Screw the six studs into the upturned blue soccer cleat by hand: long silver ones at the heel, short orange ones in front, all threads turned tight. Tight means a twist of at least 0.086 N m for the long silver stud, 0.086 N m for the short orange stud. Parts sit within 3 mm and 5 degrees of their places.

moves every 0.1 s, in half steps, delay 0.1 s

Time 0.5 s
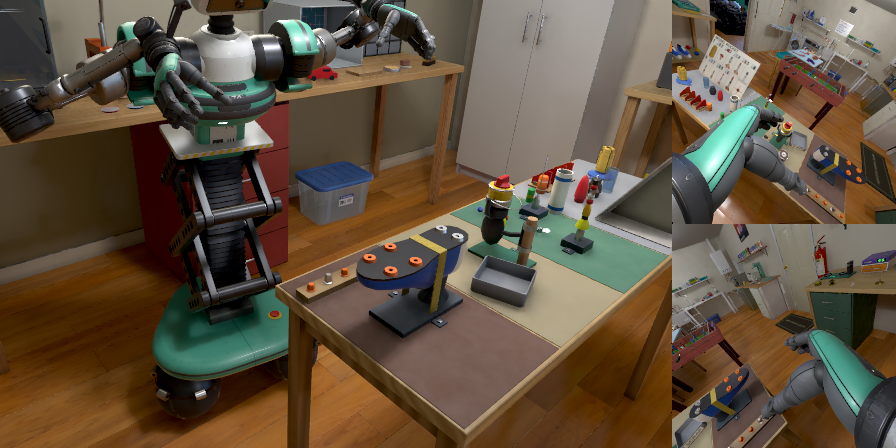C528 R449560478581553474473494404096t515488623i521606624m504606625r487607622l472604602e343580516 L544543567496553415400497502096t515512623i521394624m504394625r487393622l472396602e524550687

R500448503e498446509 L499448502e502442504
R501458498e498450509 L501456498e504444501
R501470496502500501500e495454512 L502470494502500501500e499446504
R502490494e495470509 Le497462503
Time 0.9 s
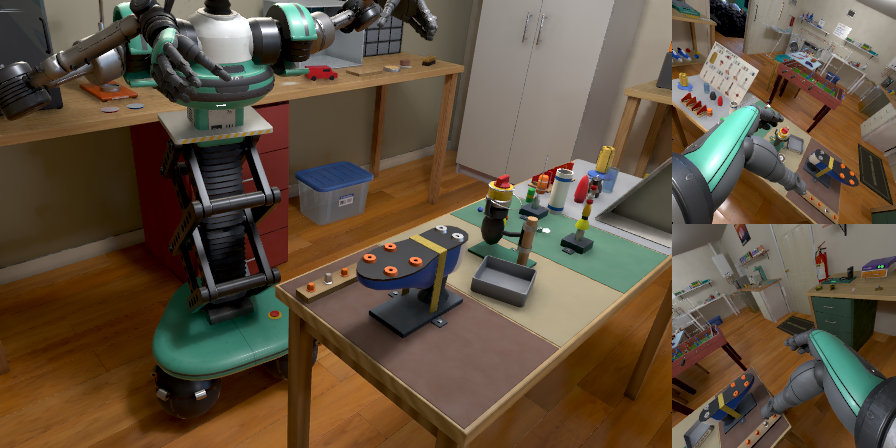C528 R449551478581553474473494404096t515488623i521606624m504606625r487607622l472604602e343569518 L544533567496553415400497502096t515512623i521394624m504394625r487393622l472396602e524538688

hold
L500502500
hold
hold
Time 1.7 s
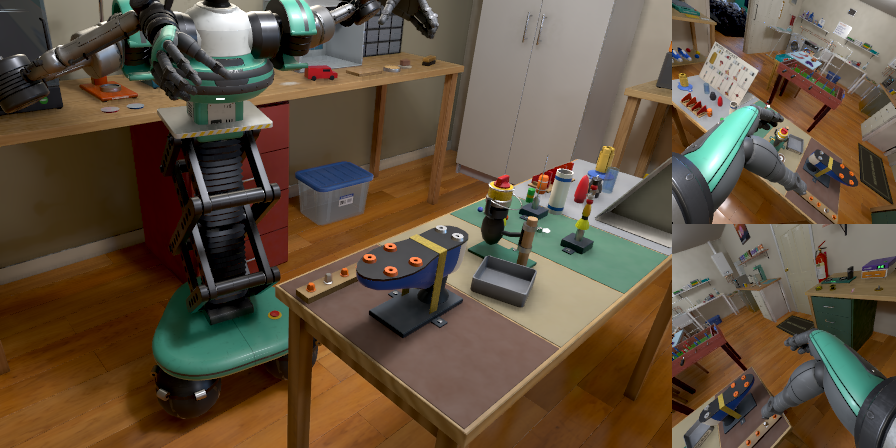C528 R449551478581553474473494404096t515488623i521606624m504606625r487607622l472604602e342568519 L545533567496554416400496502096t515512623i521394624m504394625r487393622l472396602e524536688

E589552
E585549
E560534
hold
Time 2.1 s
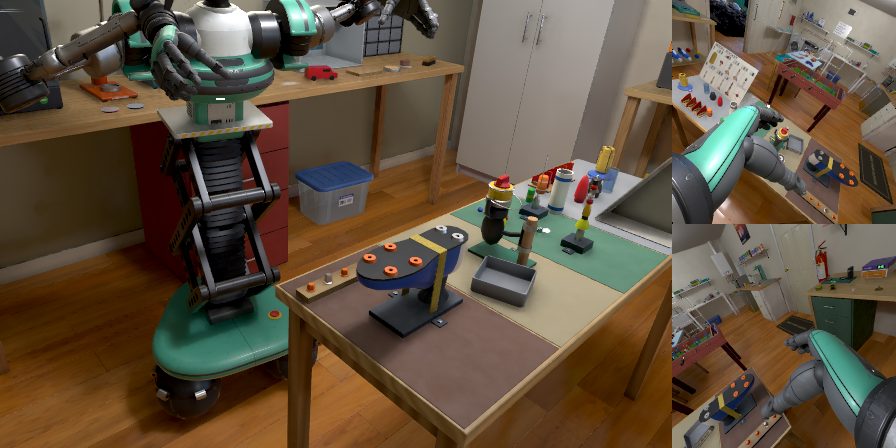C528 R449551478581553474473494404096t515488623i521606624m504606625r487607622l472604602e342568519 L545533567496554416400496502096t515512623i521394624m504394625r487393622l472396602e524536688

hold
hold
hold
hold
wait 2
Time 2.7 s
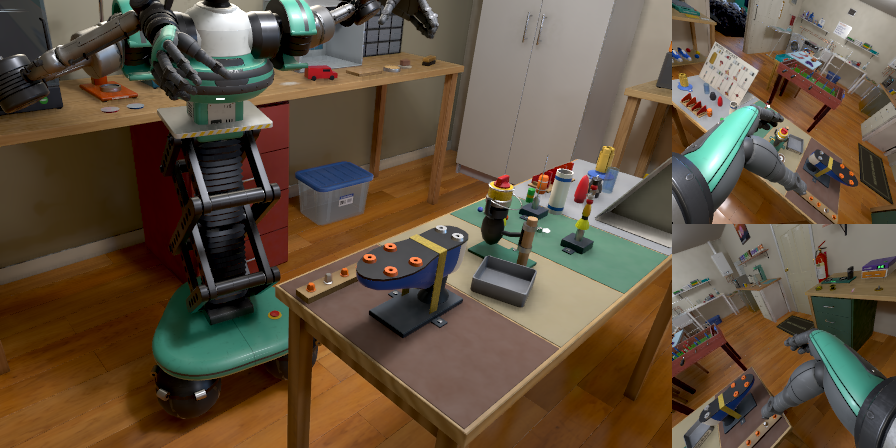C528 R449551478581553474473494404096t515488623i521606624m504606625r487607622l472604602e342568519 L545533567496554416400496502096t515512623i521394624m504394625r487393622l472396602e524536688

B503498500
B508494500
B514489500
B520484500
B526479500
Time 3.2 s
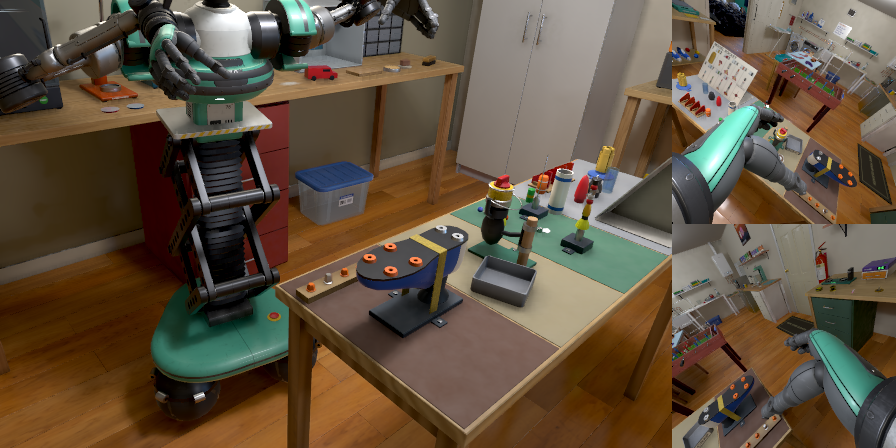C528 R449550474581553474473494404096t515488623i521606624m504606625r487607622l472604602e341568512 L544533563496553415400496502096t515512623i521394624m504394625r487393622l472396602e523536682

B531475500
B536471500
B540469500
B542467500
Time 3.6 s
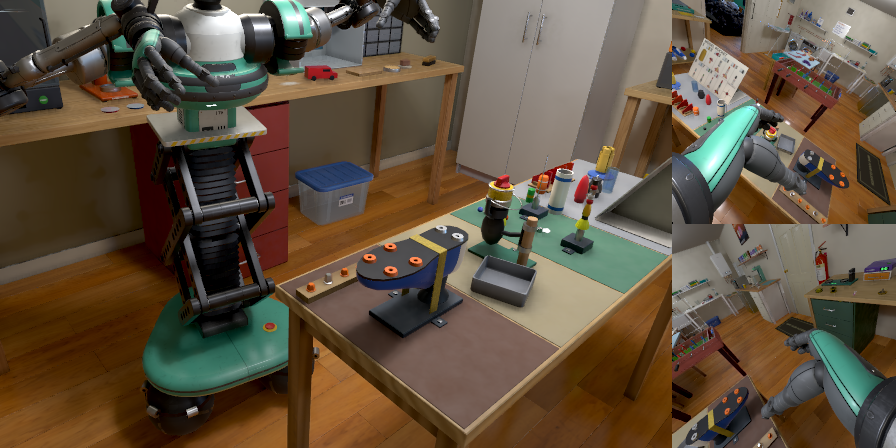C528 R446551456581553474473494404096t515488623i521606624m504606625r487607622l472604602e339568494 L541533545496553415400496502096t515512623i521394624m504394625r487393622l472396602e520536663

B544465500
B546463500
B547463500
B546464500
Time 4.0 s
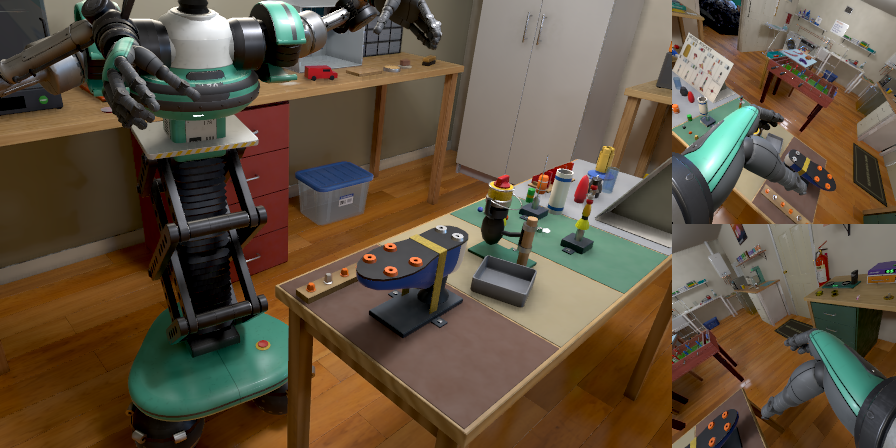C528 R443551435581553474473494404096t515488623i521606624m504606625r487607622l472604602e336568476 L539533524496553416400496502096t515512623i521394624m504394625r487393622l472396602e518536646

B544465500
B542466500
B539469499
B535472499
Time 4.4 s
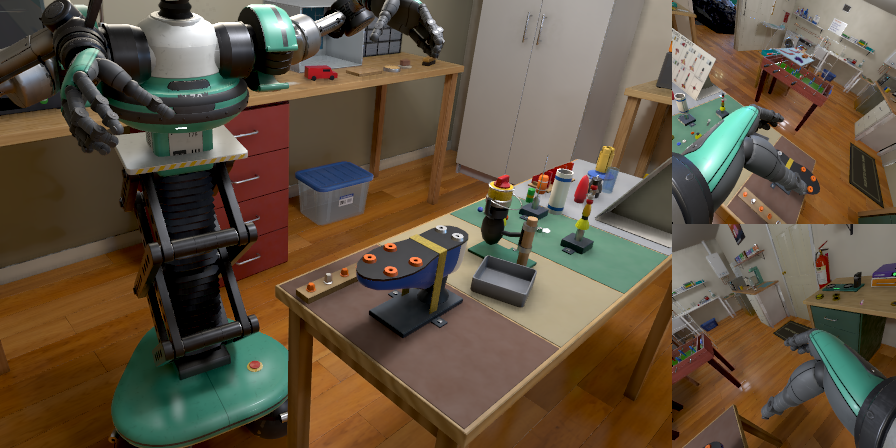C528 R440551411581553474473495404096t515488623i521606624m504606625r487607622l472604602e333568452 L535534500496554416400496502096t515512623i521394624m504394625r487393622l472396602e514536622

B531475500
B526479501
B521484500
B514489500
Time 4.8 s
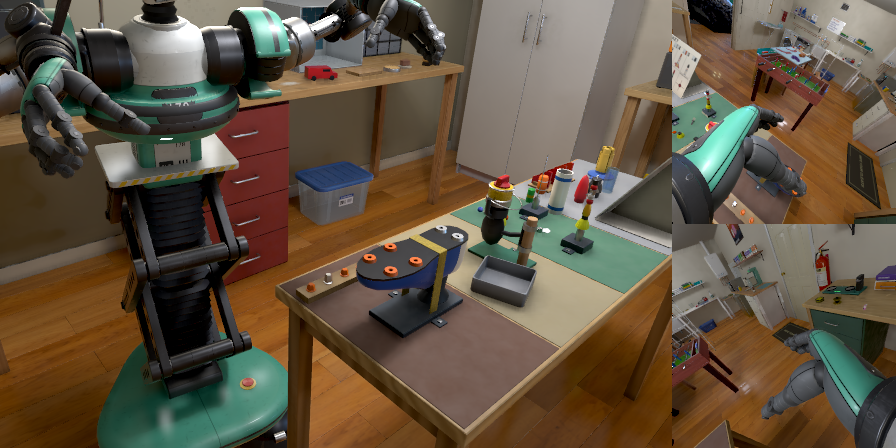C528 R437551394581553474473495404096t515488623i521606624m504606625r487607622l472604602e330568435 L532533483496554416400496502096t515512623i521394624m504394625r487393622l472396602e512536605

B508494500
hold
hold
hold
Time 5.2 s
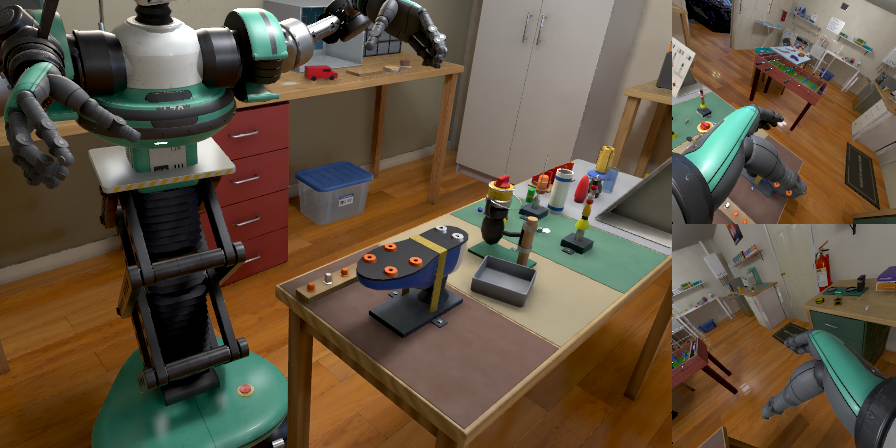C528 R437551389581553474473495404096t515488623i521606624m504606625r487607622l472604602e330568431 L532533478496554416400496502096t515512623i521394624m504394625r487393622l472396602e511536600

hold
hold
hold
Lr500501500
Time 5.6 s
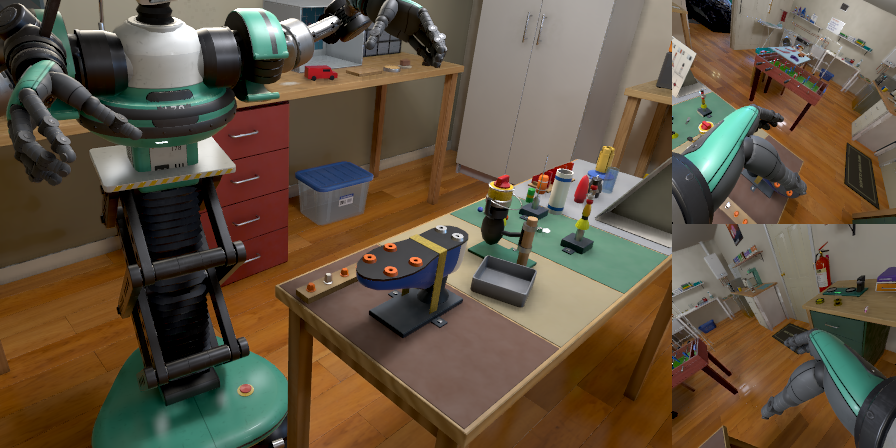C528 R437551390581553474473494404096t515488623i521606624m504606625r487607622l472604602e330568431 L532533479496554416400496502096t515512623i521394624m504394625r487393622l472396602e511536600

Li501500500m501500500r500518501l500505503
Li502500500r501547490l503533506
Lm502500500r502563461l507560489
Li502500500r502545449l507558460
